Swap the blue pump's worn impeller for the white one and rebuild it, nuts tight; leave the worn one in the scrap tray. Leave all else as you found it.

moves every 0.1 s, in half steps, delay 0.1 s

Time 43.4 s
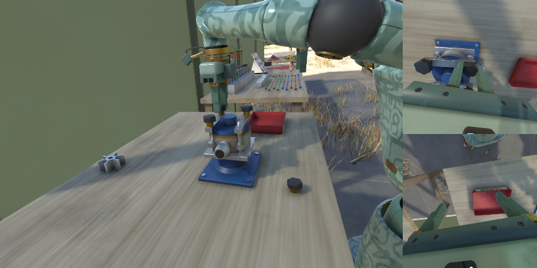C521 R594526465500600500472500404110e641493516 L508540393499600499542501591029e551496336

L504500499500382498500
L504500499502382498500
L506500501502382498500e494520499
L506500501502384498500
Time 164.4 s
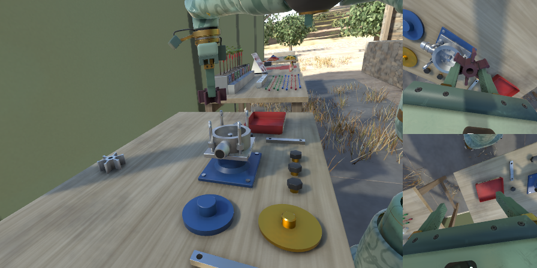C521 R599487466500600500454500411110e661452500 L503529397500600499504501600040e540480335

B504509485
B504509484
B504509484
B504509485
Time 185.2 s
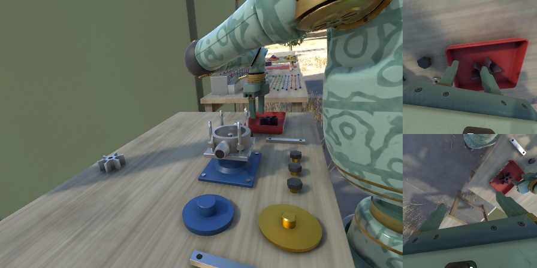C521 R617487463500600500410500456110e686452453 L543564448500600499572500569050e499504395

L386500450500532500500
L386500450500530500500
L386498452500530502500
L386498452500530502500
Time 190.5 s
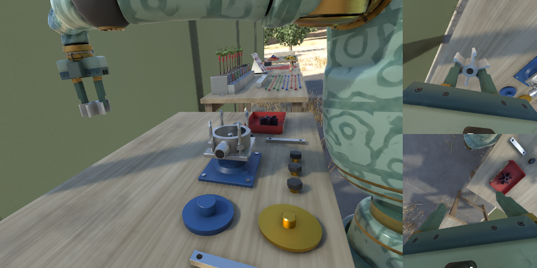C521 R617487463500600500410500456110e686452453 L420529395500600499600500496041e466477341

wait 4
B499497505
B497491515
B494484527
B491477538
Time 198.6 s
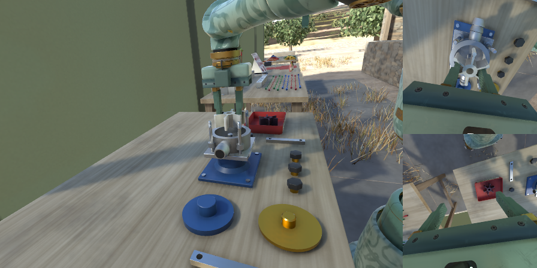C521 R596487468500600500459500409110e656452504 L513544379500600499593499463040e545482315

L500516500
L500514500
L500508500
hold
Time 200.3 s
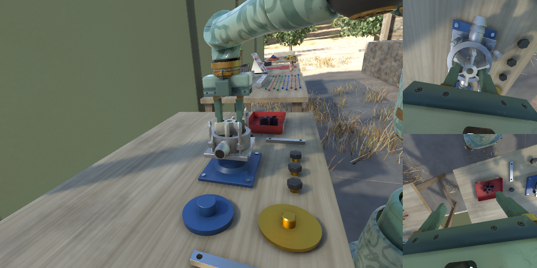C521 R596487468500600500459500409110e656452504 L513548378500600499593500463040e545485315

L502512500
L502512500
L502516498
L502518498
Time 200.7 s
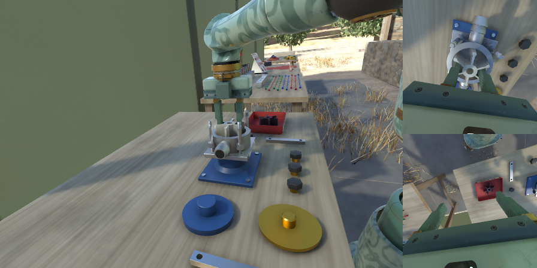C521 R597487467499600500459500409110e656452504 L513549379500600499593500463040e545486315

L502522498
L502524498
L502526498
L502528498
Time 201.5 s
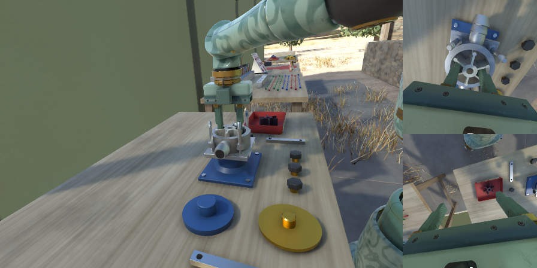C521 R597487468499600500459500409110e656452504 L513553379499600500593501463040e545488315

L502530498
L502528498
hold
hold
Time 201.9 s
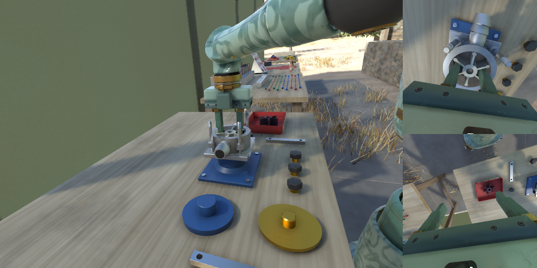C521 R597487468499600500459500409110e656452504 L513555379499600500593501463040e545489316

hold
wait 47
L502522498
L502524498
L502526498
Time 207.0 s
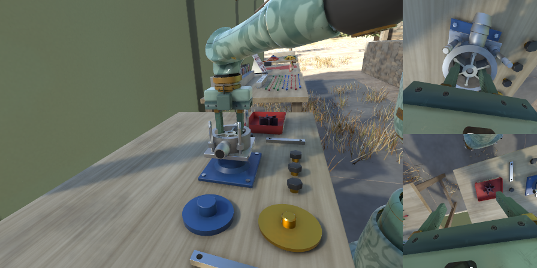C521 R597487467499600500459500409110e656452504 L513556379499600500593501463040e545489316

L502526498
hold
hold
hold
L502526498
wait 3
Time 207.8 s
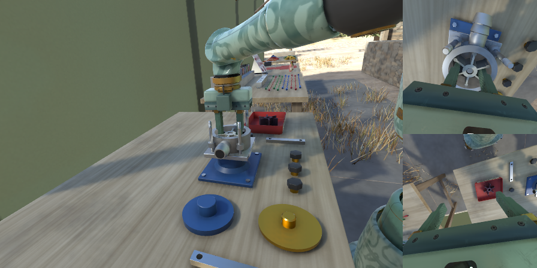C521 R597487467499600500459500409110e656452504 L513556379500600499593500463040e545490316

hold
hold
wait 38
L502512498
L502502498500500498510
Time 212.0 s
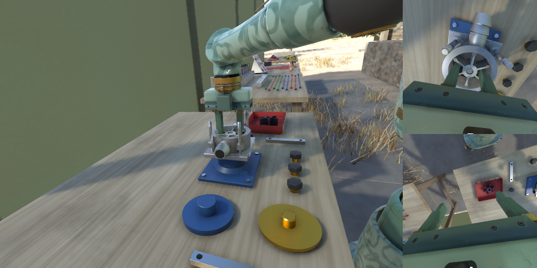C521 R597487467499600500459500409110e656452504 L513556379499600499593500463040e545490316

L502500498500500498509
hold
L502498500
L502494500
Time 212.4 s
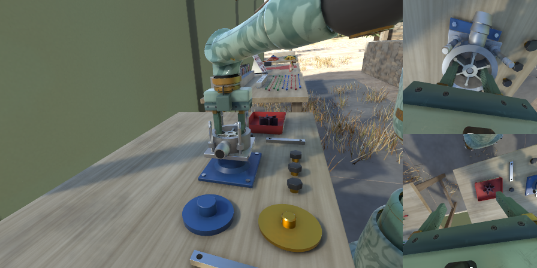C521 R596487468500600500459500409110e656452504 L513556378500600499593500462049e545489316

L500474500
L500452498
L505436489
L510432474
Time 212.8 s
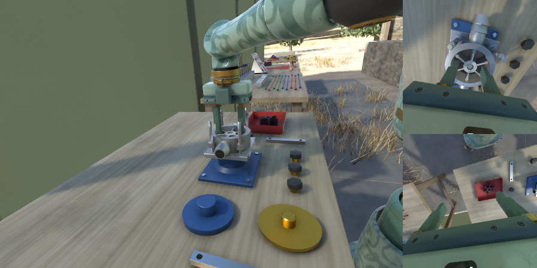C521 R596487468500600500459500409110e656452504 L513551378500600499593500463049e545486315

L521444436
L532462400500500500497
L537478381
L539492377
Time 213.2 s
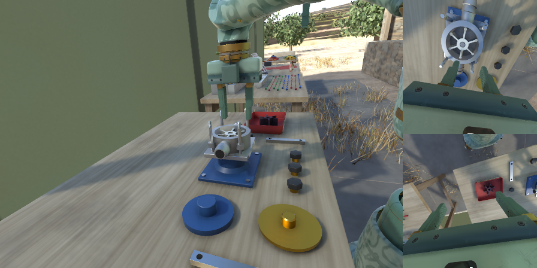C521 R596487468500600500459500409110e656452504 L517538365499600500593501462046e548479300

L539508379
L537524381
L533550392
L529574407498498498497
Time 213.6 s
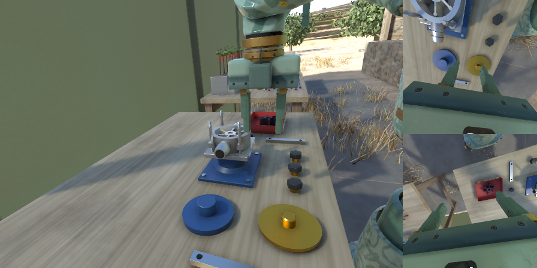C521 R597487468500600500459500409110e656452504 L526539339499600500593501462046e561480276

L523594432
L514604458
L507588479
L503560492
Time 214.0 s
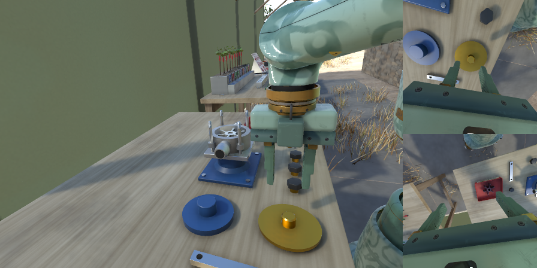C521 R597487467500600500459500409110e656452504 L531559324500600499593499463043e569486266

L502530498
hold
hold
hold
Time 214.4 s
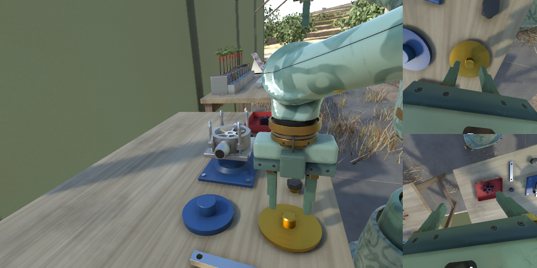C521 R597487468500600500459500409110e656452504 L531567323500600499593499463043e569488267

L500514498
L499528496
L502532498
L502530500
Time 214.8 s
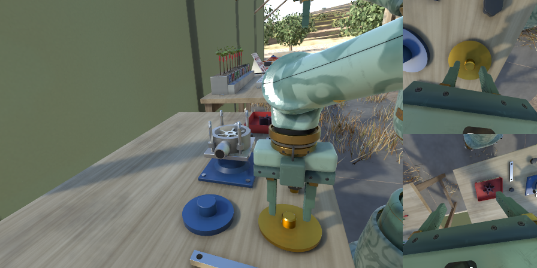C521 R596487467500600500459500409110e656452504 L531571322500600499593499463043e569489267

L500520500
L500508500500500502460
L500502500500500502460
L502500500500500500460
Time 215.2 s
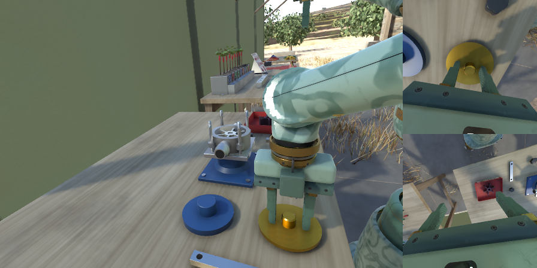C521 R596487468500600500459500409110e656452504 L531575322500600499593500463043e568491268

hold
L500498500500500500466
hold
L500494500
L500472500
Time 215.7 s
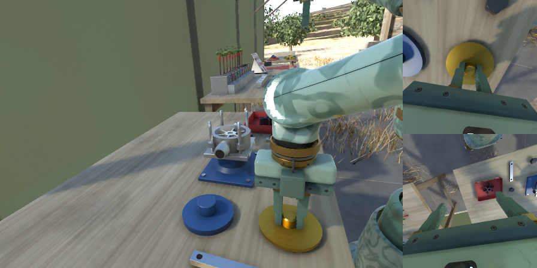C521 R596487467500600500459500409110e656452504 L531575322500600499593500463023e568491268

L500444502
L501414504
L499390508
L495384523
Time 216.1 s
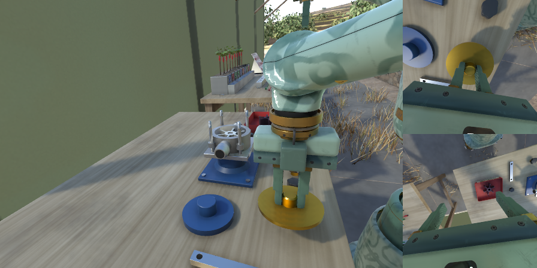C521 R596487467500600500459500409110e656452504 L531561323500600499593500463023e570488266

L490390540
L481408563
L474426585e444470563
L470448601
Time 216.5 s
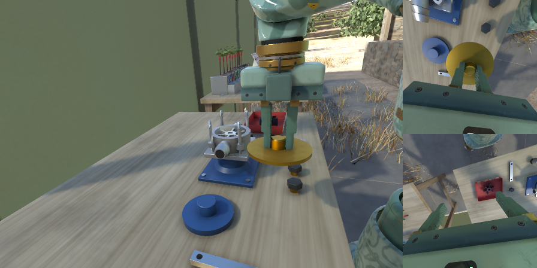C521 R596487467500600500459500409110e656452504 L527540334500600499593500463023e565482270

L467470608
L468486612
L466494612
L467498610
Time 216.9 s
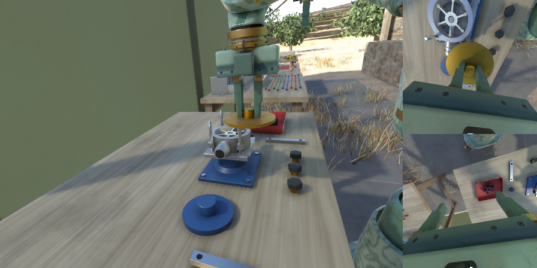C521 R596487467500600500459500409110e656452504 L520534357500600498593499463023e552478290

L470498601
L477498578
L485498551
L493498523502500500500
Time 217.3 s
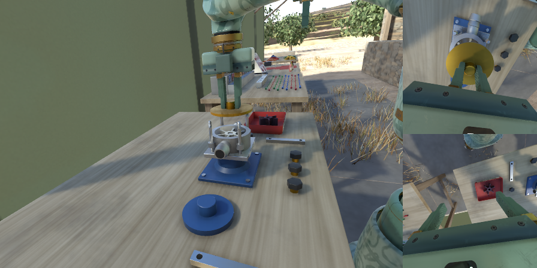C521 R596487468500600500459500409110e656452504 L514534377500600498593500463023e546478311

L499498506
hold
hold
L500514498
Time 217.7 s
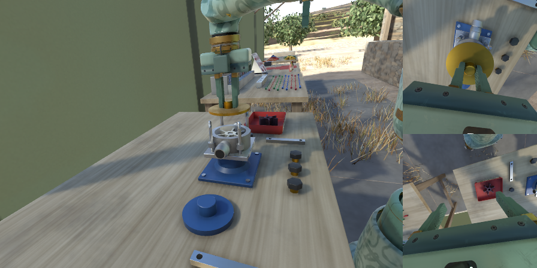C521 R596487467500600500459500409110e656452504 L513535379500600499593500463023e545478315

L502530498
L502538498
L502538498
L500532498
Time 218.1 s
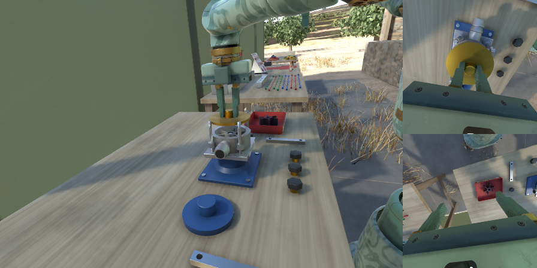C521 R596487468500600500459500409110e656452504 L513542379500600499593499463023e545481315

L500524498
L502520500
L502516500
L502508500
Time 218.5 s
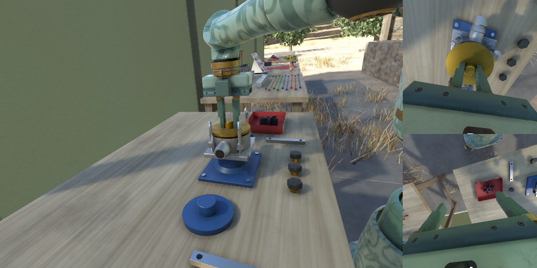C521 R596487468500600500459500409110e656452504 L513549378500600499593500463023e545486315

hold
hold
L502500500500500500517
hold
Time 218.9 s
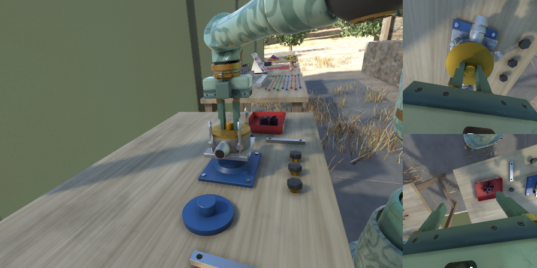C521 R596487468500600500459500409110e656452504 L513549378500600499593500463023e545486315

hold
hold
L502488500
L502464498
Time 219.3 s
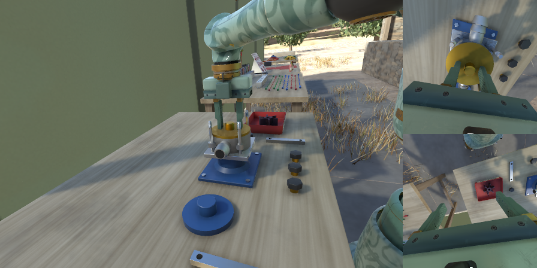C521 R596487468500600500459500409110e656452504 L513549378500600499593500463040e545486315

L493446481
L479442451500500500503
L468452420500500500506
L459472399
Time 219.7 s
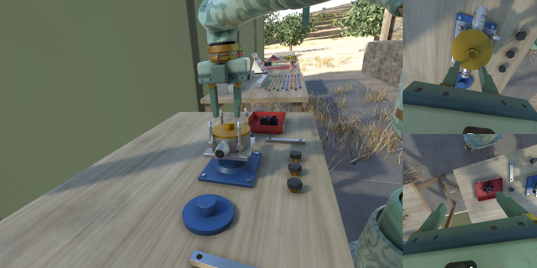C521 R597487468500600500459500409110e656452504 L510538371500600499593500463046e546480311

L456494391
L456510389
L459536399500500500506
L465566414
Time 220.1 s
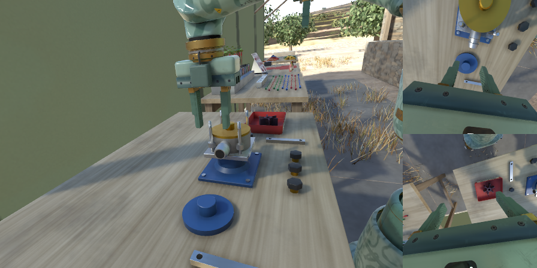C521 R596487468500600500459500409110e656452504 L500538347500600500593500463052e549478297

L474588435498500500503
L484602458
L493594479
L497568492
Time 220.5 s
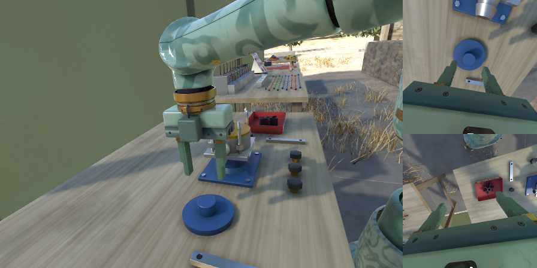C521 R596487468500600500459500409110e656452504 L496558335501600499593499463055e551487292

L500540500
L502516502
hold
hold
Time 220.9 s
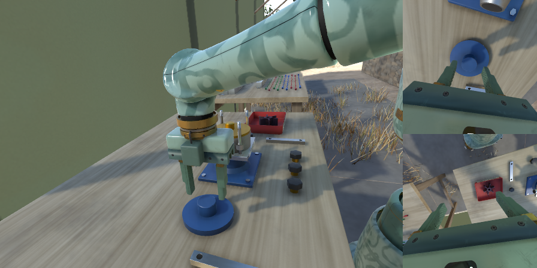C521 R596487468500600500459500409110e656452504 L495565334500600499593499463055e551492293

L500514498
L500530498
L500536498
L500532500
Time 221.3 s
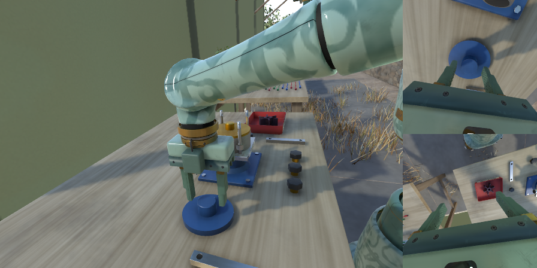C521 R596487468500600500459500409110e656452504 L495570334500600499593499463055e551493294

L500522500
L500508500500500502460
L500502500500500502460
L502500500500500500460
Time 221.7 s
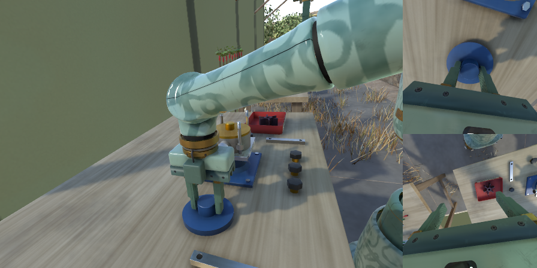C521 R596487468500600500459500409110e656452504 L495574334500600499593500463038e551496295

hold
L502496500
L502472500
L500442500
L501410504
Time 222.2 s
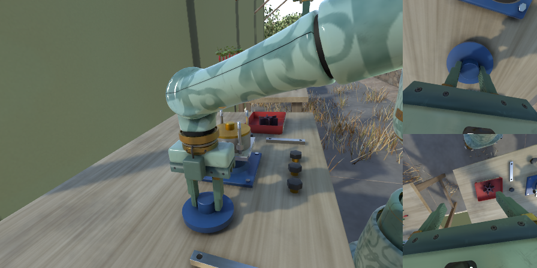C521 R596487467500600500459500409110e656452504 L495570334500600499593500463038e551495294

L505388509
L511382523
L518388542
L528408567
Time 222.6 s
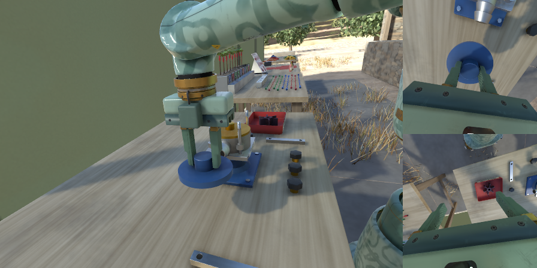C521 R596487467500600500459500409110e656452504 L497547338500600499593500463038e551484292

L537426588
L543452601
L544472607
L544488607
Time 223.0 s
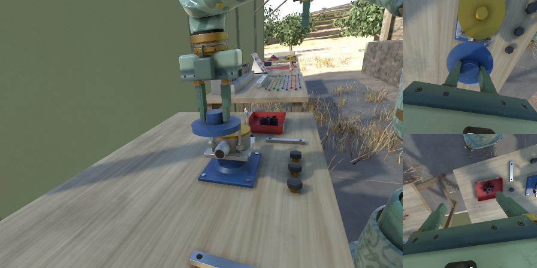C521 R596487468500600500459500409110e656452504 L504534357500600499593500463038e549477299

L543496601
L534498578
L524496551
L512498525
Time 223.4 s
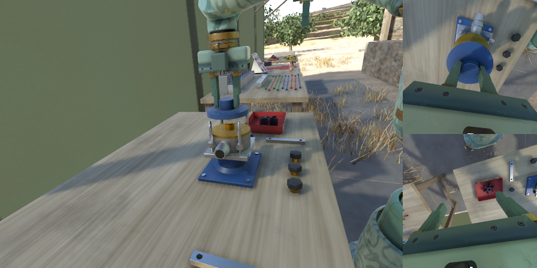C521 R596487468500600500459500409110e656452504 L512533377500600499593500463038e546477313

L505498505
hold
hold
L500516498
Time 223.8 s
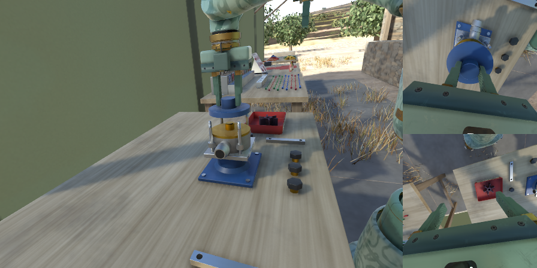C521 R596487467500600500459500409110e656452504 L513533379500600499593500463038e545477315

L500536498
L500540498
L502532500
L502526500
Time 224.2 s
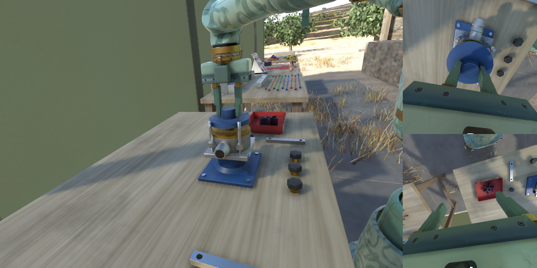C521 R596487468500600500459500409110e656452504 L513541378500600499593500463038e545480315

L502522500
L502512500
hold
hold
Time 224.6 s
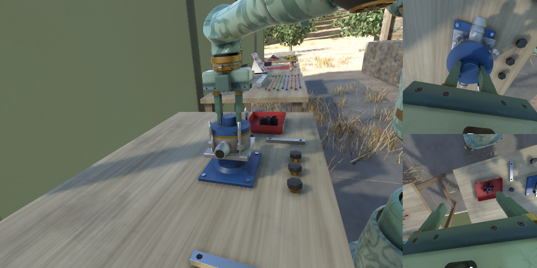C521 R596487468500600500459500409110e656452504 L513545379500600499593500463038e545483315

L502500498500500500516
hold
hold
L500500500
L500488500
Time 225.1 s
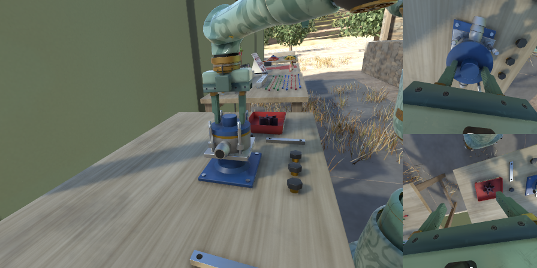C521 R596487468500600500459500409110e656452504 L513545378500600499593500463054e545483315

L502464500
L515450506502496500500
L535450517502490500500
L561460532500472500496e499490510
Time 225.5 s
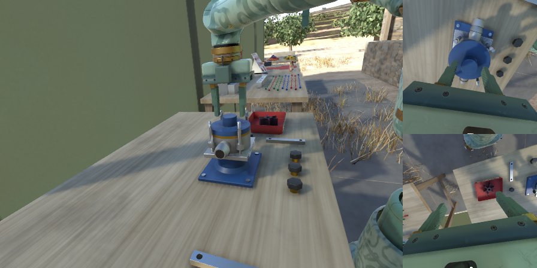C521 R596487468500600500459500409110e656452504 L514539379500600500593500464054e545480314

L589474546500446498500e499506518
L602488552500436498497e496516531
L607496555500438498500
L607504555500442498497
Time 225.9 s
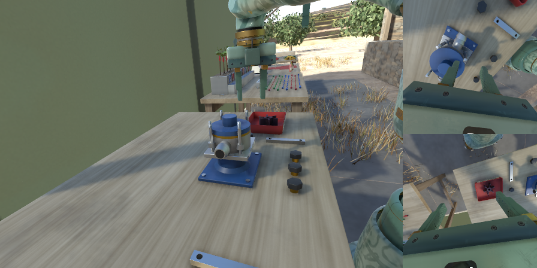C521 R597487468500600500459500409110e656452504 L531533388500600500600500498047e545480318

L609510553500442498500
L602528550500440500497
L594550547500434500500
L578574539500432498497
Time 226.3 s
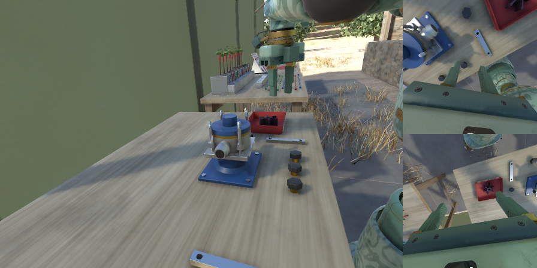C521 R597487468500600500459500409110e656452504 L554536400499600499591501542041e545486329

L557594528500432498500e521590535
L535604517500438500497
L517608508502444500500e521570505
L506594501502456500500e516546496
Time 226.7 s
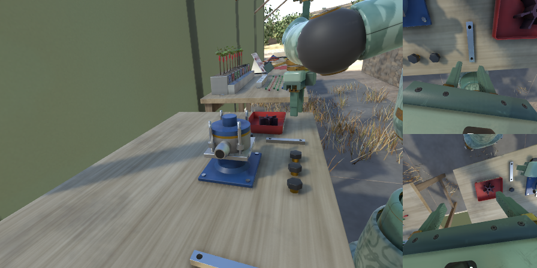C521 R596487468500600500459500409110e656452504 L568556407500600499559501580035e549504338

L502568500500470500500e512530496
L502538500500482500500e506516499
L500514498
hold
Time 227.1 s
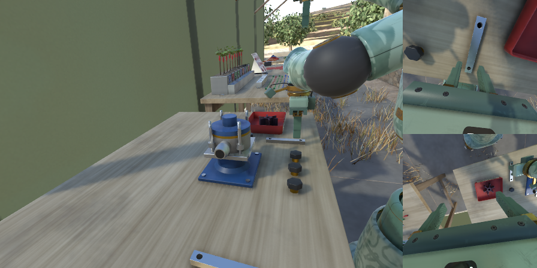C521 R597487468500600500459500409110e656452504 L569571407500600499537501593035e552512338

L500498500
hold
L500504500
L500516500
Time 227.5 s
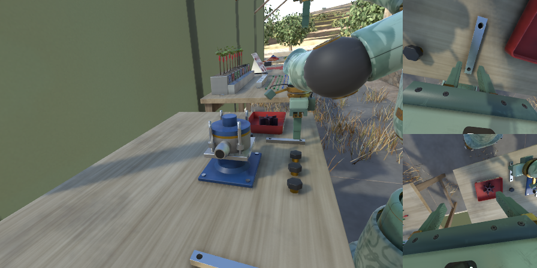C521 R597487468500600500459500409110e656452504 L568572407500600499537501593035e552512338

L500524500
L500524500e502506502
L502518500e500498502
L500510500e498494502
